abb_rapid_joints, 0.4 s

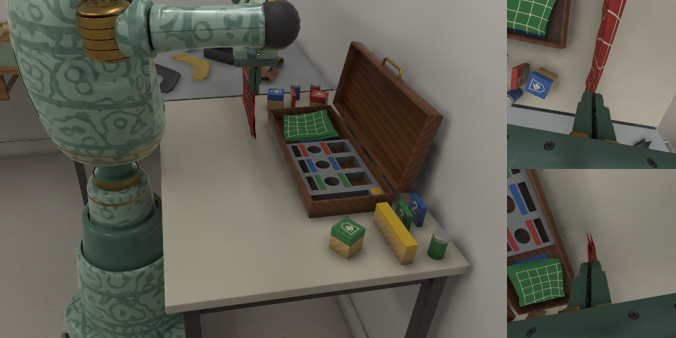R joints 98 17 -101 105 -118 95 -24, 394 -21 1009, -1 0 -100, -99 11 1, 3. L joints 90 48 -92 115 -129 104 -61, 418 199 1009, 0 1 -100, -99 11 0, 3. Torso joints 380. Base. Camera 92 -1146 1537, 22 80 -56, 97 -25 1
T_ROB_R: MoveAbsJ [98.1,16.6,-101.2,105.4,-117.8,94.7,-24.2], vmax, fine, tool0;
T_ROB_R: g_MoveTo 2.8;
T_ROB_L: MoveAbsJ [90.3,47.7,-92.3,115.4,-128.5,104.4,-61.0], vmax, fine, tool0;
T_ROB_L: g_MoveTo 2.7;
Set_torso [380.1];
Set_base [0.0,0.0,0.0];

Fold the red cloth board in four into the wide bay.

T_ROB_R: MoveAbsJ [99.7,22.3,-102.6,101.4,-115.6,94.0,-33.9], vmax, fine, tool0;
T_ROB_R: g_MoveTo 5.9;
T_ROB_L: MoveAbsJ [91.2,37.3,-91.9,104.2,-127.5,104.9,-62.1], vmax, fine, tool0;
T_ROB_L: g_MoveTo 5.6;
Set_base [0.0,0.1,0.0];
